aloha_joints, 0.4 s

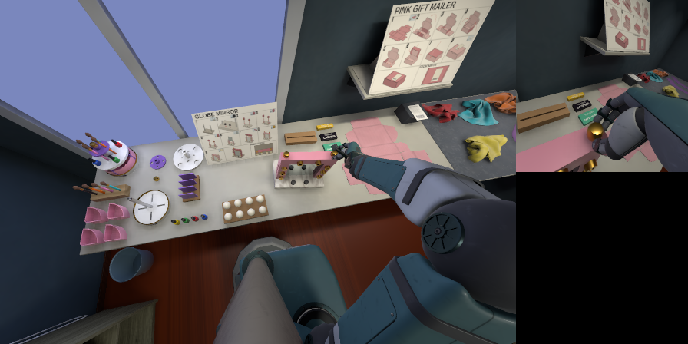R joints -59 33 113 -9 37, 336 524 274, -21 35 -91, 86 51 0, 19, tips 7 30 123, 24 66 125, 6 63 124. Torso joints 766. Base. Head 80 67. Camera -50 230 913, 7 39 -92, 99 -17 0
[-1.032, 0.581, 1.974, -0.165, 0.643, 0.20, 0.007, 0.030, 0.123, 0.024, 0.066, 0.125, 0.006, 0.063, 0.124, 0.766, 0.000, 0.000, 0.000, 1.398, 1.169]

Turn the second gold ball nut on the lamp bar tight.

[-1.032, 0.583, 1.973, -0.169, 0.641, 0.49, 0.015, 0.015, 0.124, 0.024, 0.077, 0.125, 0.006, 0.077, 0.125, 0.766, 0.000, 0.000, 0.001, 1.397, 1.169]
